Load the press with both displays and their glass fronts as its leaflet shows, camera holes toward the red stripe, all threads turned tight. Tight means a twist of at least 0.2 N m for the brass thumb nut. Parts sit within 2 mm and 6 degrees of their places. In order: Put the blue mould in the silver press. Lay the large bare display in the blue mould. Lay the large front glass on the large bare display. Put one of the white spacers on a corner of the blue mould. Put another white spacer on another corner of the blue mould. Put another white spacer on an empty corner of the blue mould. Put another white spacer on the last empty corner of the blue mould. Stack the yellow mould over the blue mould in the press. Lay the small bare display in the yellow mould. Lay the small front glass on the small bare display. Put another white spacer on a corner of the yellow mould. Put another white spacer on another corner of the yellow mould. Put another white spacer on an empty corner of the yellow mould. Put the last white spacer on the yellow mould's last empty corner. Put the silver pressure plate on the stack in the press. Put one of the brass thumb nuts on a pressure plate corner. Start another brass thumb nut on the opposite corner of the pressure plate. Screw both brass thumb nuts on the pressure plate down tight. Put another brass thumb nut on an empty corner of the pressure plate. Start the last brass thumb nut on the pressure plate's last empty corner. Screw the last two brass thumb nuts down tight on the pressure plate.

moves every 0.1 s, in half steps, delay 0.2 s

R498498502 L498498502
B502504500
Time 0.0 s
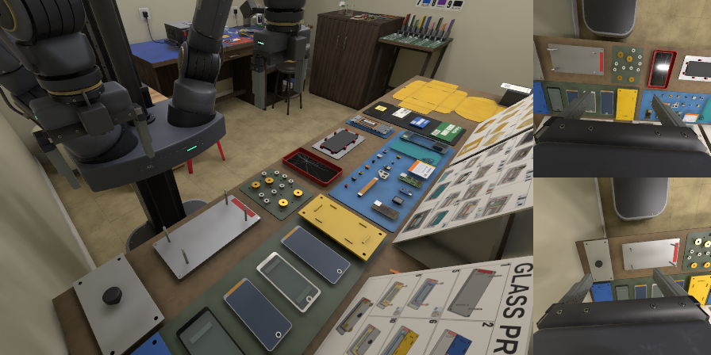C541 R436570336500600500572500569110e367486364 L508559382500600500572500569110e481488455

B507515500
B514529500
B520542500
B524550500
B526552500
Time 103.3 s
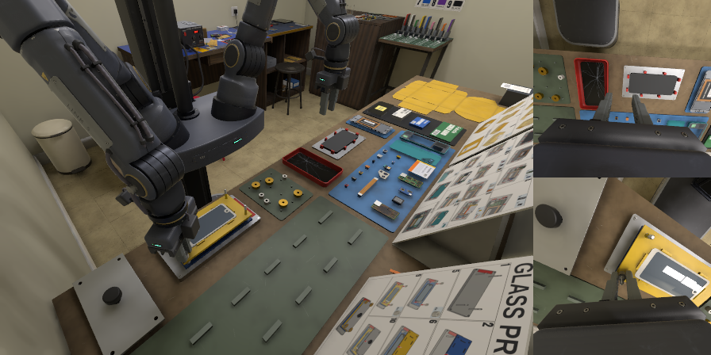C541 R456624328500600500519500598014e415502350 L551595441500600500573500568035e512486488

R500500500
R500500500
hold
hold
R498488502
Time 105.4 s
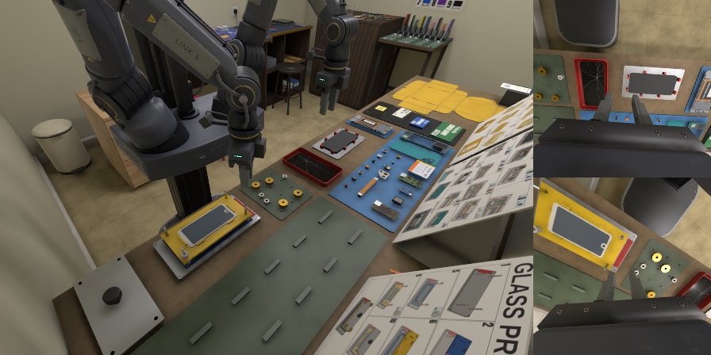C541 R491607372500600499519501598025e434495366 L551595442500600500573500568035e512486488

R574506600
R559518578
R545530561
R529544541
R517552522
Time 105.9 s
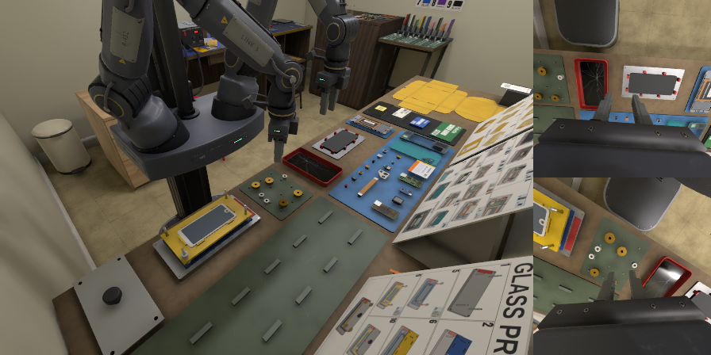C541 R511609397499600499519501598025e455500377 L551595442500600500573500568035e512486488

R505554509
R500546502
R498532500
R498520500
R498508500
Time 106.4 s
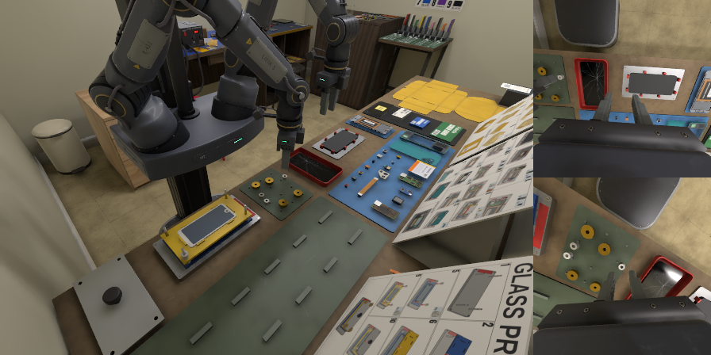C541 R516621403500600500519500598025e466507381 L551595442500600500573500568035e512486488

hold
hold
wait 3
R496498498
hold
hold
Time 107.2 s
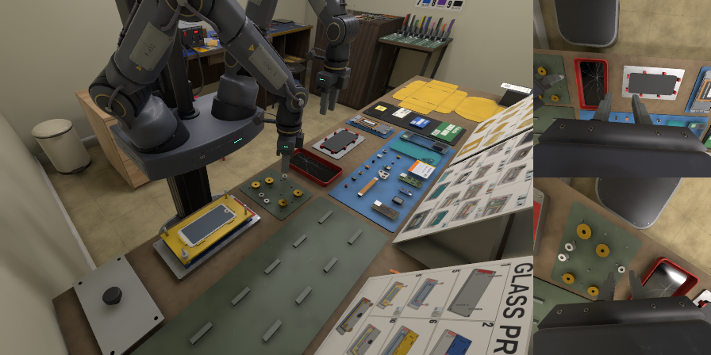C541 R516624403500600500519500598025e467508381 L551595442500600500573500568035e512486488

hold
R498520498
R498542498e521528494
R498546498e523530493
R498530498e516520498
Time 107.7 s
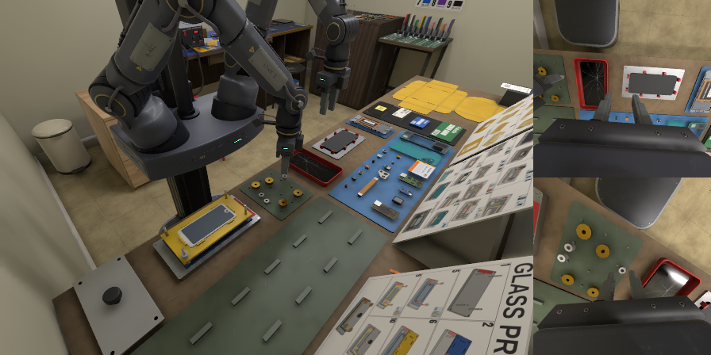C541 R516627403500600500519500598025e468509381 L551595442500600500573500568035e512486488

R498514500e508508501
Re504504502
hold
R498498500500500500485
hold
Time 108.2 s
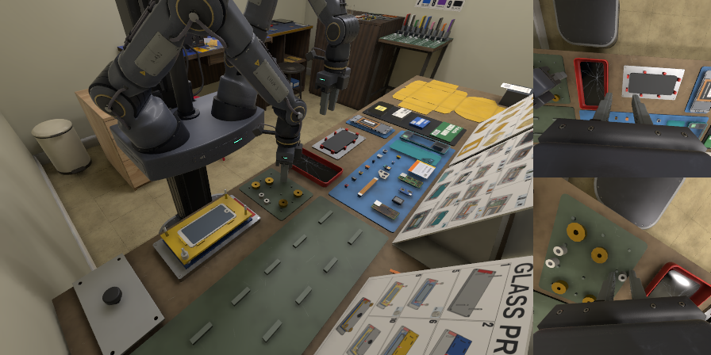C541 R516633403500600500519500598025e472513380 L551595442500600500573500568035e512486488

hold
hold
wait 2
R498488498
R496476498
R493458493
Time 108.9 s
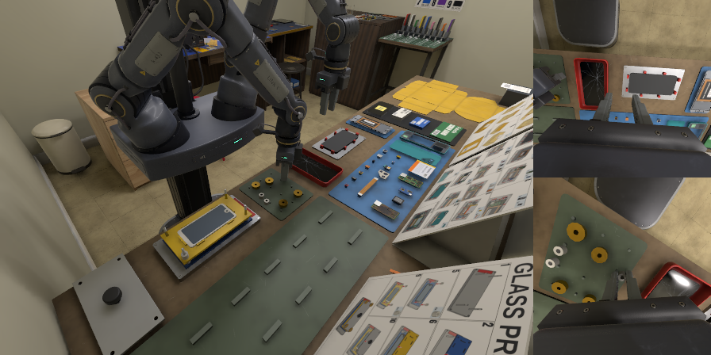C541 R516633403500600500519500598014e472513380 L551595442500600500573500568035e512486488

R488442485
R476432466
R466432448
R451444425
R441460410
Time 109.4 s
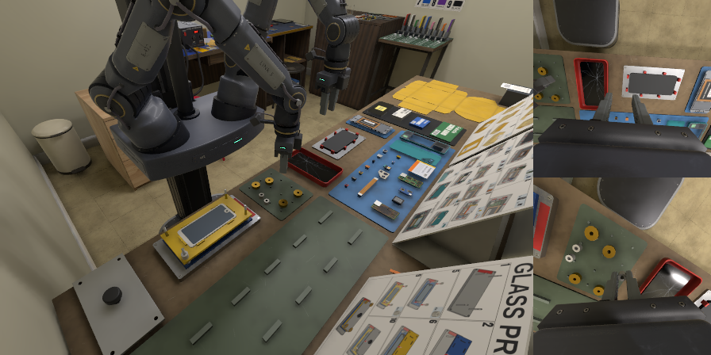C541 R513620398500600500519500598014e460504376 L551595442500600500573500568035e512486488

R434482397
R429494389
R434502399
R439504408
R454504429
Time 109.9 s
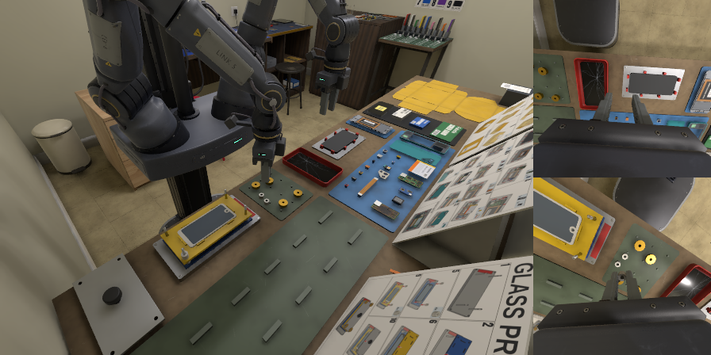C541 R499613376500600500519500598014e444499366 L551595442500600500573500568035e512486488

R466500448
R478500468
R488500483
R495500494
R498500498
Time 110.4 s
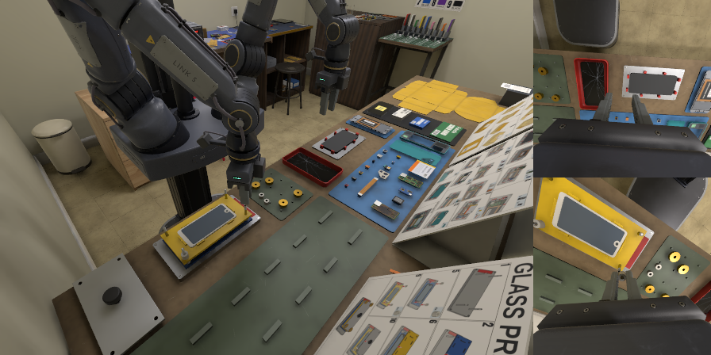C541 R488614359500600500519500598014e434498360 L551595442500600500573500568035e512486488

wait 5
R498500502
hold
hold
hold
R498502502
R498506502
R498512502
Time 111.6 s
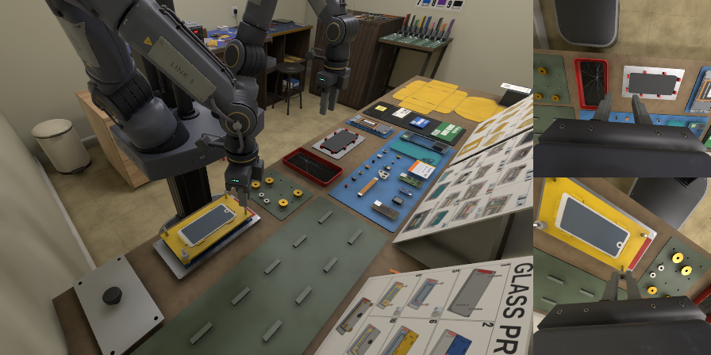C541 R488614359500600500519500598014e434499360 L551595442500600500573500568035e512486488

R498514500
R498510500
hold
hold
hold
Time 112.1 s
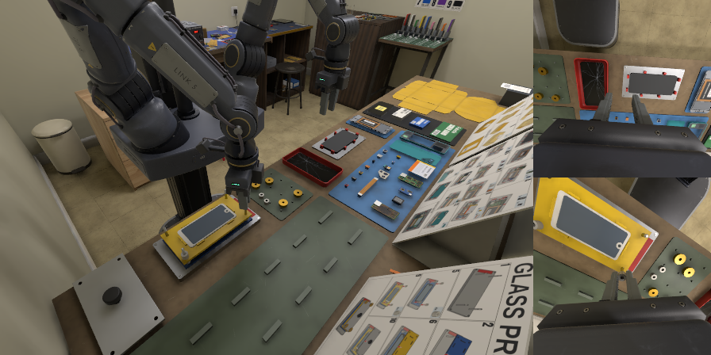C541 R488617359500600500519500598014e435500359 L551595442500600500573500568035e512486488

R498518502
R498536502
R498538500
R498528500
hold
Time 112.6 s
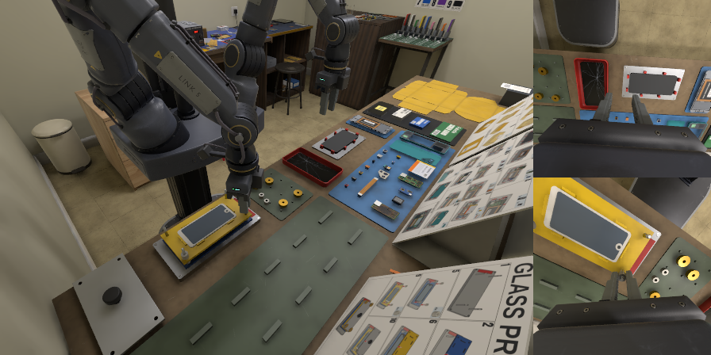C541 R488622359500600500519501598014e438501358 L551595442500600500573500568035e512486488

R498504500
hold
hold
R498498502500500500510
hold
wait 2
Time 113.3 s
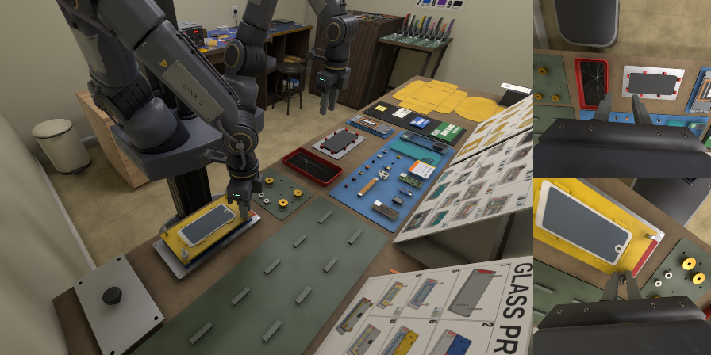C541 R488624359500600500519500598016e440503357 L551595442500600500573500568035e512486488

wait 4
R498490500
R498480500
R500464502
R503452506
R512440517500502500500
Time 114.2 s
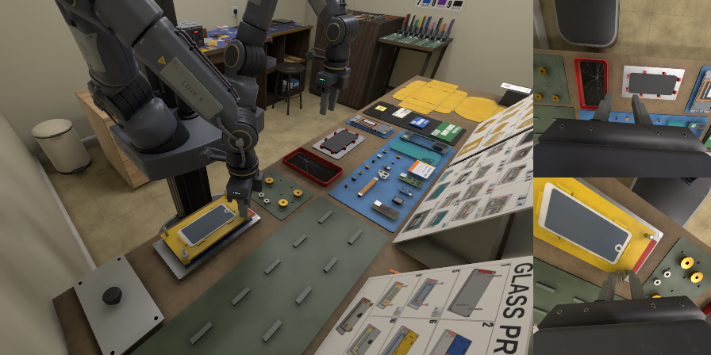C541 R487622359500600500519500598024e439502358 L551595442500600500573500568035e512486488

R519442528500504500500
R531458543500508500500e504490518
R538478552500512500500
R543506558500514500500
R538528554500516500500
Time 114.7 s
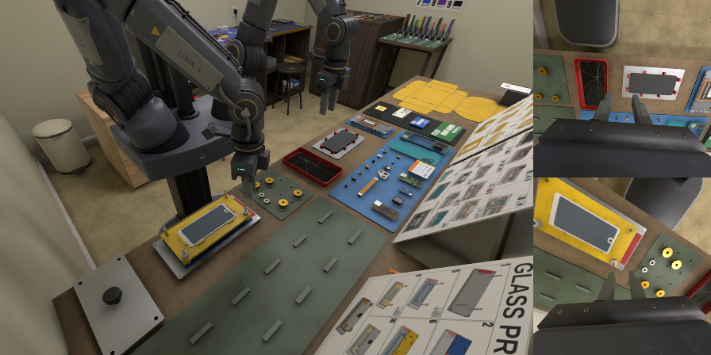C541 R492610364500600500522500598024e435497362 L551595442500600500573500568035e512486488

R531546541502514500500
R519552528502510500500
R508550513500506498500
R501542506
R498526502
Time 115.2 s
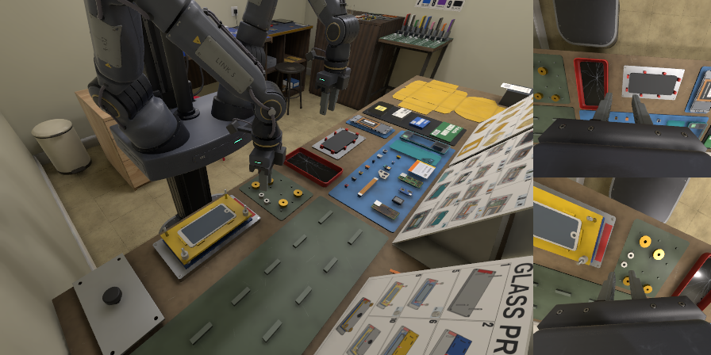C541 R501617375499600500533500594024e448501366 L551595442500600500573500568035e512486488

R498516500
hold
hold
hold
R498522500
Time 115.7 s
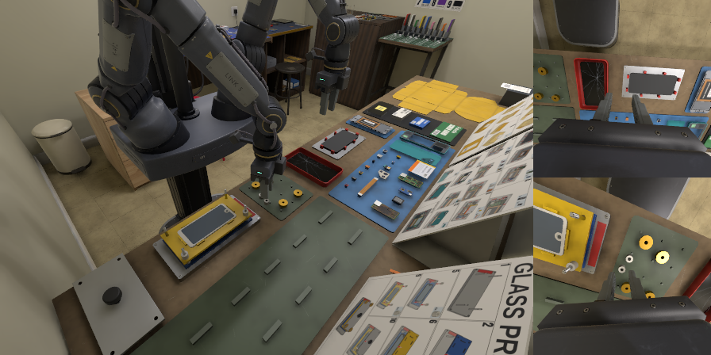C541 R501624376500600500534500594024e453504366 L551595442500600500573500568035e512486488

R498542500
R498546500
R500530498
R498516500
hold
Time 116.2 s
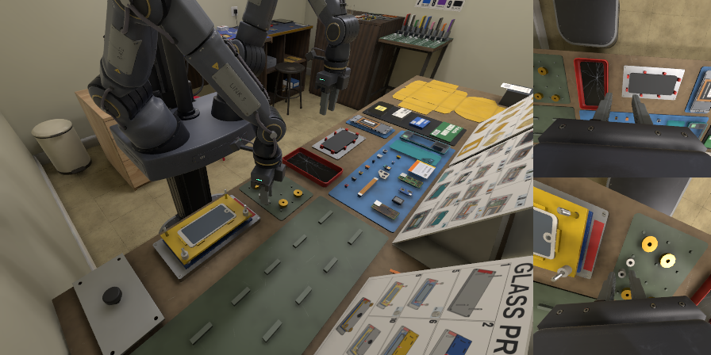C541 R501631376500600500534500594024e457508366 L551595442500600500573500568035e512486488

hold
R498498500500500500486
hold
hold
hold
hold
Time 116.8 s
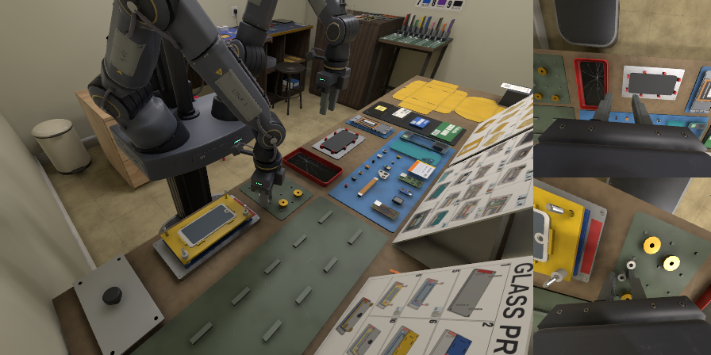C541 R501633376500600500534500594014e459509366 L551595442500600500573500568035e512486488

hold
R498488500
R498474498
R491456495
R481442490
R462432480
